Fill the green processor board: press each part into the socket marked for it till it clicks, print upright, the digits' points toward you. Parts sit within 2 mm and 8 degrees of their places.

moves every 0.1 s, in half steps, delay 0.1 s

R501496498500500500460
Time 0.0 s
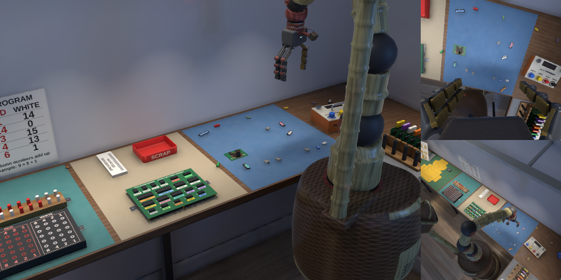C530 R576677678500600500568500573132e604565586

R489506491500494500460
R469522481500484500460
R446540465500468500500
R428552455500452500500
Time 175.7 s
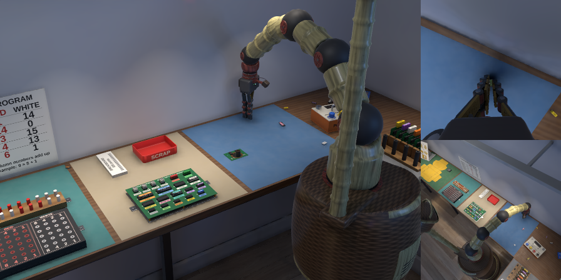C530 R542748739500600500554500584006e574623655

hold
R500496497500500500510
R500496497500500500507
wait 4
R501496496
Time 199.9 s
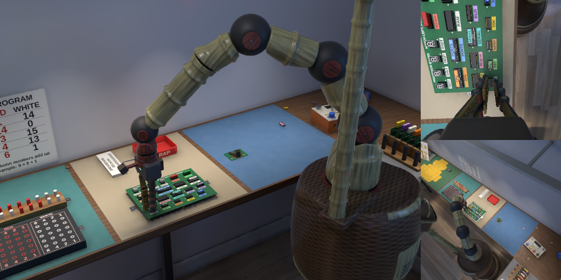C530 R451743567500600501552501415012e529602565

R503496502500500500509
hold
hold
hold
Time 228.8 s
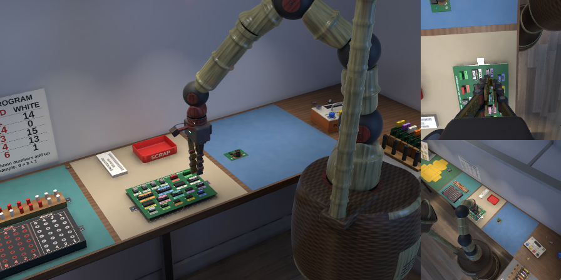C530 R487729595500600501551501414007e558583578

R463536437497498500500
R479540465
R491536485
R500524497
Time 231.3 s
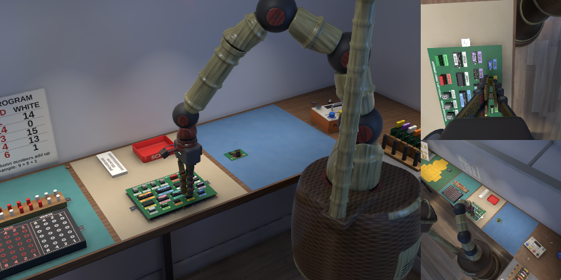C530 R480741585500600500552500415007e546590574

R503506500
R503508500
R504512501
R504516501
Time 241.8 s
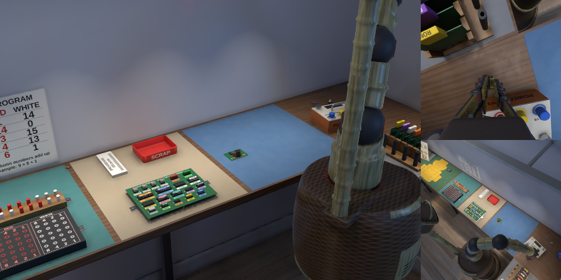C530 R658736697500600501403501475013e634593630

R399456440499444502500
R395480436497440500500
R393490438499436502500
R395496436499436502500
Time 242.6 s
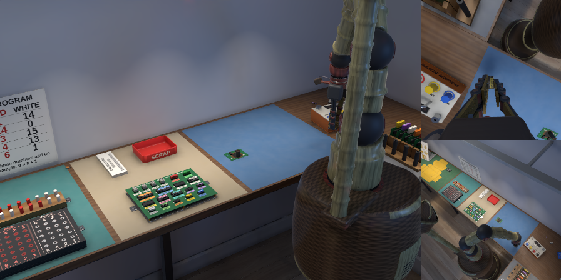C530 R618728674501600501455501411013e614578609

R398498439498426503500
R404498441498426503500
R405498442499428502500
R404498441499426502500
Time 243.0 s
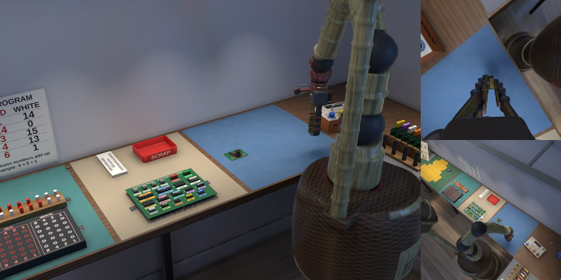C530 R598728662501600500505500400013e606575601

R401498438499424502500
R401498438498422503500
R401498438498420503500
R403498443499422504500
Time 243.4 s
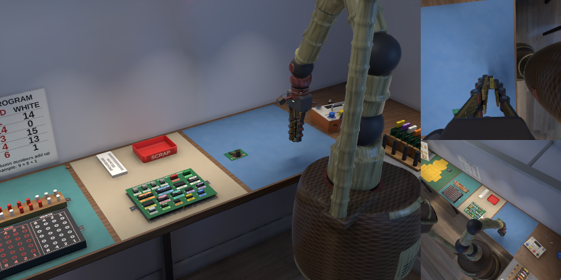C530 R578728651501600500554500416013e599574595

R404498444499422504500
R405498442498422503500
R402498440499420502500
R399498440499418502500
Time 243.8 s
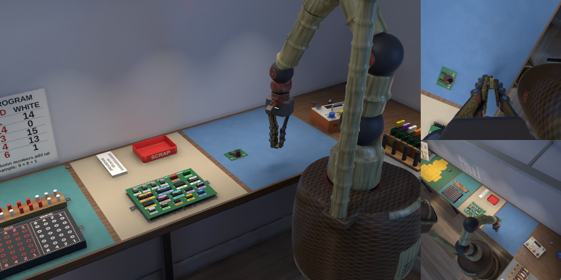C530 R559728640501600501590500456013e593573590

R401498441498418503500
R403498443496422502500
R406498445498424503500
R405500442499424502500
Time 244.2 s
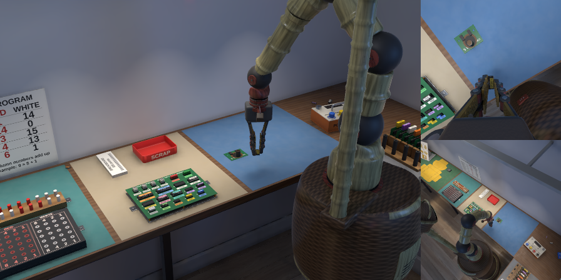C530 R539728629501600501600499509013e585574587

R404498441498422503500
R402498440497422500500
R400498443498424503500
R401500441499424502500
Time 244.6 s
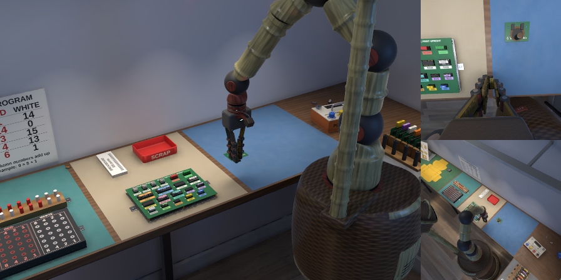C530 R519728617501600501581499558013e576576585

R401498441498426503500
R401498441499428502500
R401498441499430502500
R398498439499430502500
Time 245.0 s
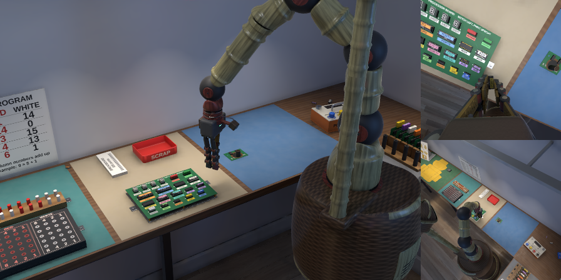C530 R499728606501600501543499590013e565579582

R396496438496430502500
R398498439496432502500
R399498440499438502500
R399498440500442503500
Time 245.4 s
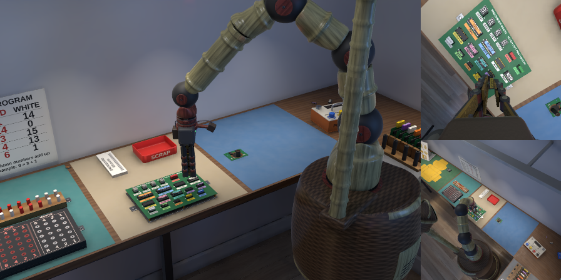C530 R479728594501600500497500600013e553585578

R398498439499442502500
R399504440499446502500
R404510444499452502500
R422522453498466503500
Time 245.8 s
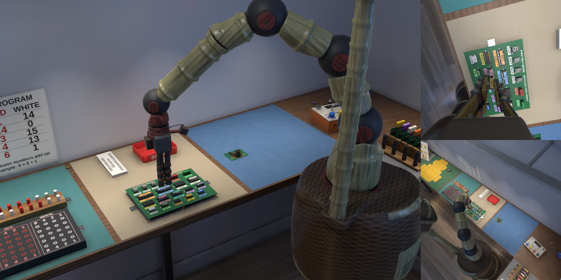C530 R458729582502600501460500592013e540592573

R443530465498478503500
R469536481
R488536490
R500526497500500503500
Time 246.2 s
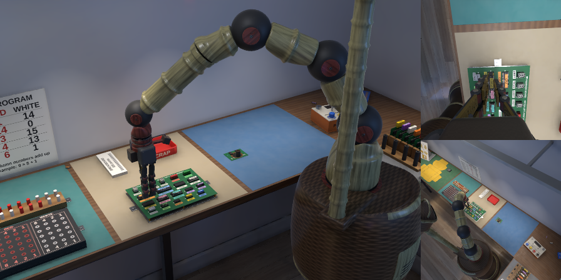C530 R447736576501600500448501585013e530601570

R503514500
hold
hold
hold
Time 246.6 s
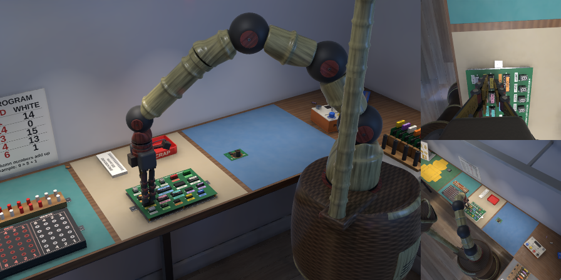C530 R447739576500600500448500585013e529603570

hold
hold
R504496501
R506496502
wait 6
R504502501
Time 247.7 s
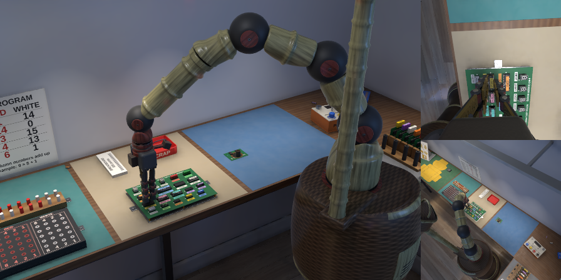C530 R447739576500600500448500585013e529603570

R504510501
R504512501503502500500
R503508500
R501504498
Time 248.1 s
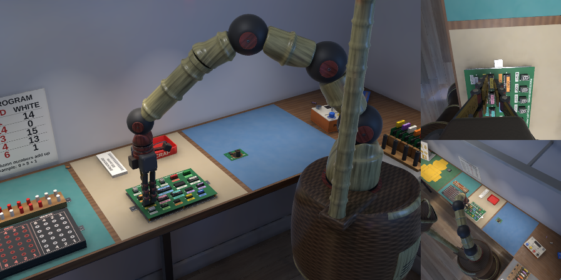C530 R447741576500600501448499586013e528604570

R503506500
R503508502
R503512502
R504518501
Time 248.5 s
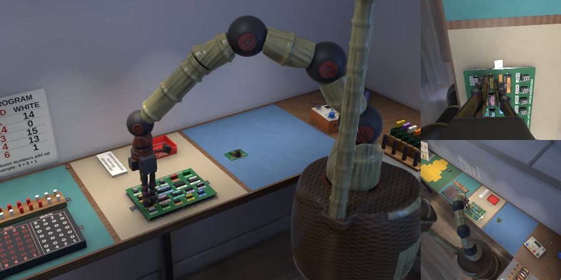C530 R447742576500600501448499586013e527605570

R504526501500500500500
R504532501
R504534501
R503524500
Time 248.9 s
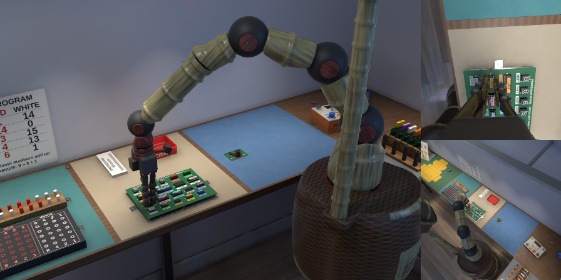C530 R447743576500600501448499586013e526606570

R503512500
R504504501
R504496501
R504494501
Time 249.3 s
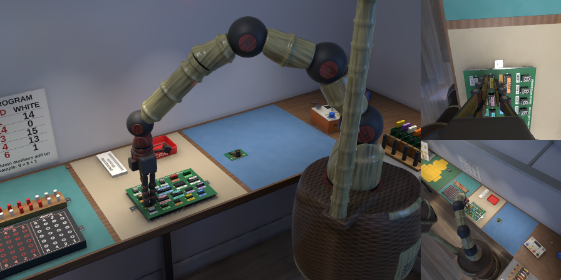C530 R447743576501600501448500586013e527606570

R503492500
hold
hold
R503494502500500500500
R503496502500500500510
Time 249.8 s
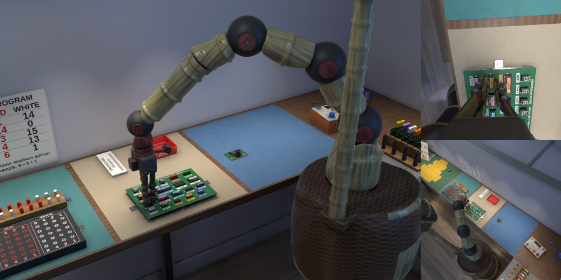C530 R447743576500600501448500586013e527605570

R503496502500500500509
hold
hold
hold
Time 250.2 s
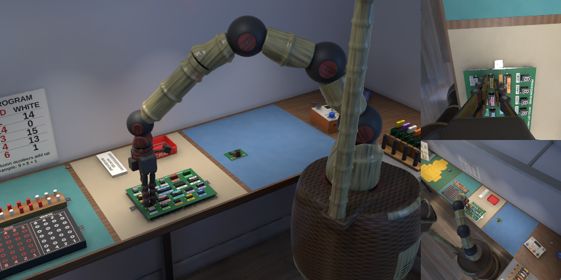C530 R447743576500600500448500586013e527605570

hold
R506494499
R511472506
R517450517
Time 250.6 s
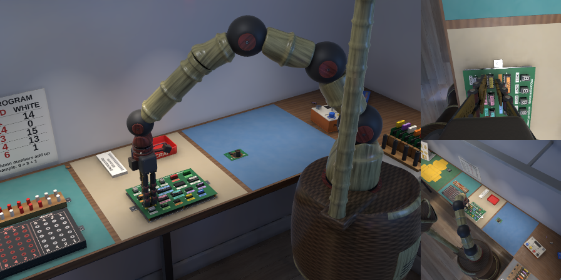C530 R447743576501600501448500586022e527605570

R532452533499500502500
R545474546
R545492546
R531496535
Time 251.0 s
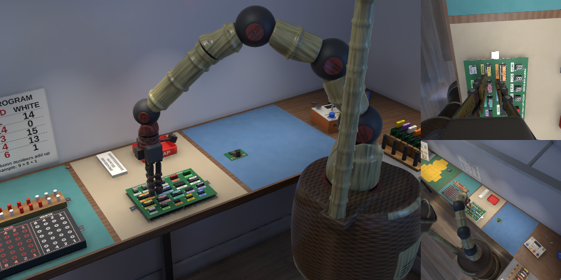C530 R453735582500600500448500586023e533598573

R519498521
R511498509
R507496503
hold
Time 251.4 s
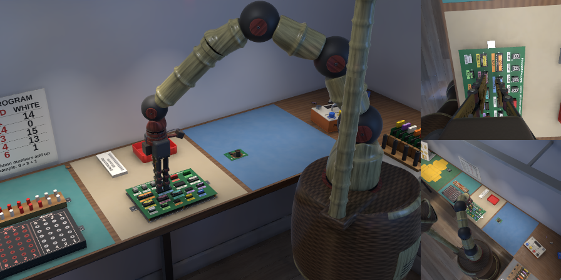C530 R457736587500600500448500586023e536597575

hold
hold
hold
B501496500
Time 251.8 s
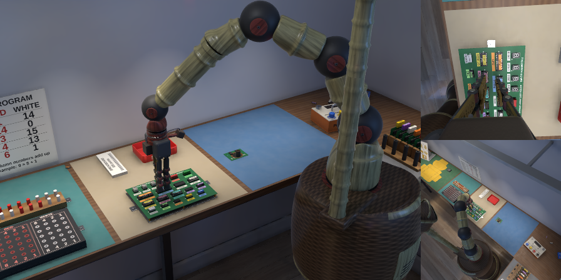C530 R457735587500600500448500586023e536597575

B505485500
B509473500
B511468500
B508475500
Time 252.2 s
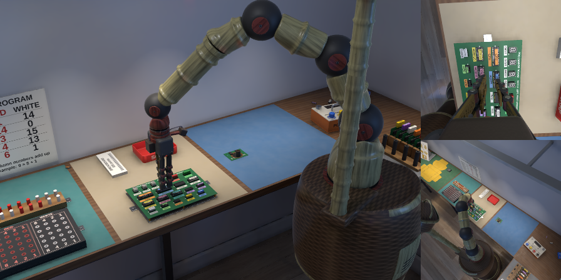C530 R460736593500600500448500586023e538597580

hold
hold
hold
hold
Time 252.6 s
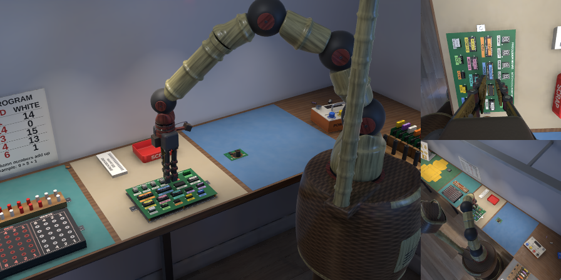C530 R462735598500600500448500586023e541597586

hold
hold
hold
hold
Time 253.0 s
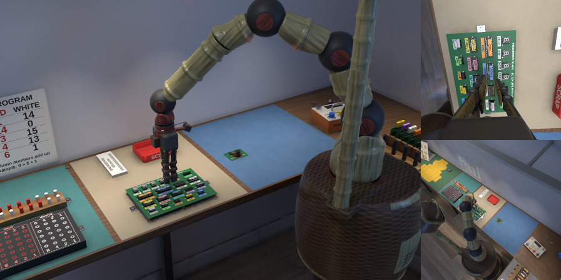C530 R462735598500600500448500586023e541597586

hold
hold
R516476515500502500497
R532458533500506500500
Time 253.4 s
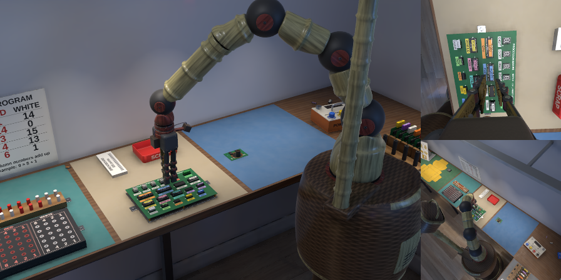C530 R462735598500600500448500586023e541597586

R555456562499510502500
R579472584500512500500
R591488601500514500500
R593494605501516498500
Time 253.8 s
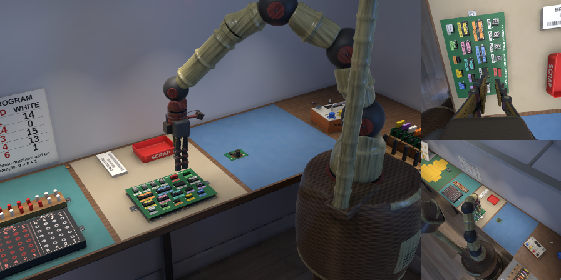C530 R474729611500600500454500589019e550590591

R592498602501518498500
R591496601501520498500
R592496599501520498500
R591496601501520498500
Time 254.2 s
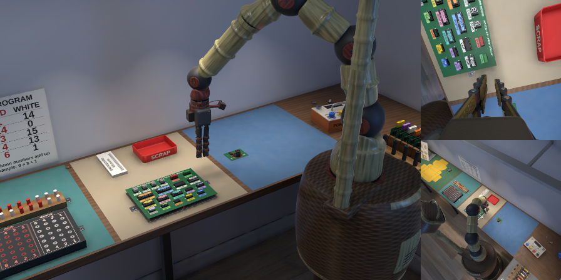C530 R492729631499600499466500594020e560586599

R594498603501520498500
R594498606501522498500
R593498605503524500500
R591498604503524500500
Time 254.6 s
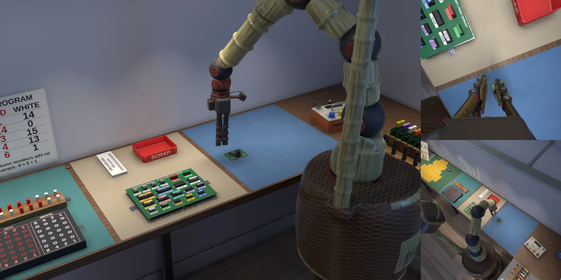C530 R511729652499600499480501598020e569584608

R592498599502522497500
R591498601502522497500
R589498600501524498500
R591498601501524498500
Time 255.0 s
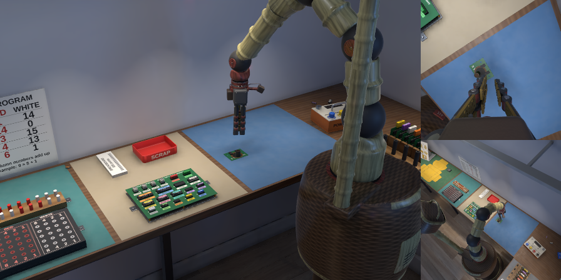C530 R529729672499600500496500600020e577584616

R594498603501524498500
R594498606503526500500
R593498605501526498500
R591496604502524497500
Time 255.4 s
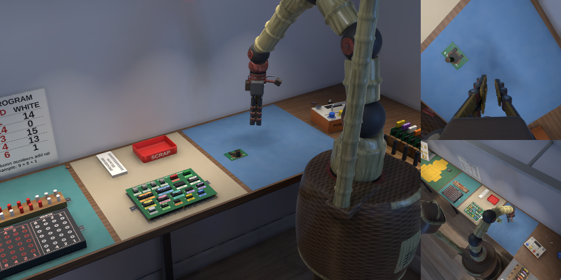C530 R547729692499600499513501599020e584585626

R590496602502524497500
R589498600503524500500
R589498600501522498500
R588496601501522498500
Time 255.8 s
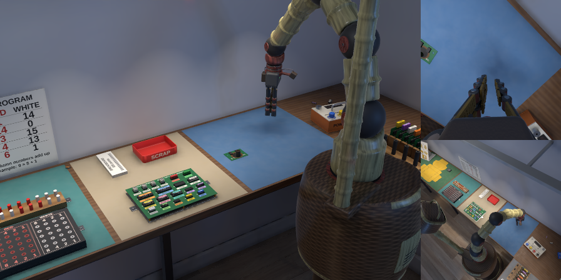C530 R565729712499600499529501596019e591589637

R590496602501522498500
R591498604503522500500
R592498602504522498500
R589498600502520497500
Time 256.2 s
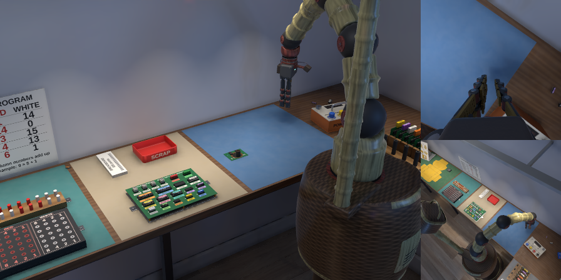C530 R584729733499600499543501590020e599596649

R586496597501520498500
R588496598501518498500
R589498600503518500500
R591502601503516500500
